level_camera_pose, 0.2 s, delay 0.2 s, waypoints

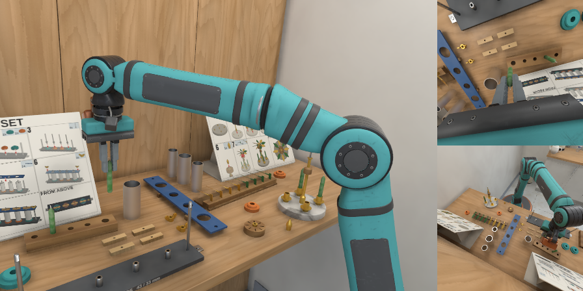R -243 334 767, 0 100 0, -82 0 -58, 11. Camera 517, 3 32 95, 100 -8 0
R439584442500600500418500442011

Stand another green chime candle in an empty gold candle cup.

R466584452500600500422500437009
